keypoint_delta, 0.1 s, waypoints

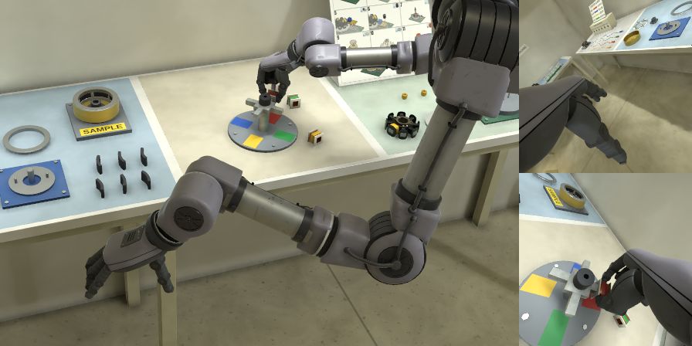R 90 1048 1651, 0 100 0, -79 0 62, 9, tips 15 30 124, 22 63 125, 5 45 63, -12 43 56, -28 40 51. L -156 943 900, 0 100 0, 99 0 -13, 96, tips 15 12 123, 26 -105 124, 5 -106 125, -16 -106 122, -40 -102 103. Base. Camera 1131, 3 62 79, 100 -5 0

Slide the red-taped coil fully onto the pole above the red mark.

R497500493492500506507500494t504520493i498481493m500500500r500500500l500500500 L500500500 B500500500
